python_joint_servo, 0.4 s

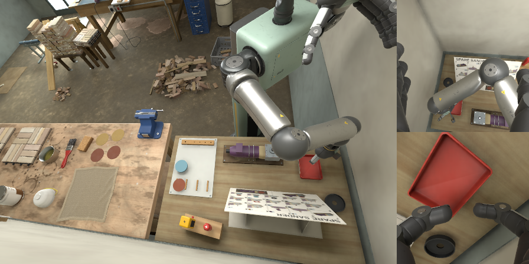R joints 94 16 -116 104 -65 -2 85, 454 -51 93, -1 1 -100, -3 100 1, 22, tips 0 -21 129, 23 102 129, 0 19 131, -23 102 129. L joints 163 -1 -82 80 -78 25 -120, 389 -186 774, 69 -39 -61, -58 -80 -15, 126, tips 0 76 145, 23 -74 147, 0 -74 147, -23 -74 147. Torso joints 859. Base. Camera 542 -572 1087, -51 11 -85, 53 82 -21
right.servo_j([1.637, 0.282, -2.023, 1.810, -1.128, -0.033, 1.476])
right.gripper.move(0.022)
right.move_thumb(0.000, -0.021, 0.129)
right.move_index(0.023, 0.102, 0.129)
right.move_middle(0.000, 0.019, 0.131)
right.move_ring(-0.023, 0.102, 0.129)
left.servo_j([2.849, -0.015, -1.426, 1.388, -1.356, 0.430, -2.094])
left.gripper.move(0.126)
left.move_thumb(0.000, 0.076, 0.145)
left.move_index(0.023, -0.074, 0.147)
left.move_middle(0.000, -0.074, 0.147)
left.move_ring(-0.023, -0.074, 0.147)
torso.move(0.859)
base.move(0.000, 0.000, 0.000)

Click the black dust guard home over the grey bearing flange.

right.servo_j([1.642, 0.288, -2.022, 1.787, -1.129, -0.018, 1.450])
left.servo_j([2.848, -0.015, -1.426, 1.389, -1.356, 0.430, -2.094])
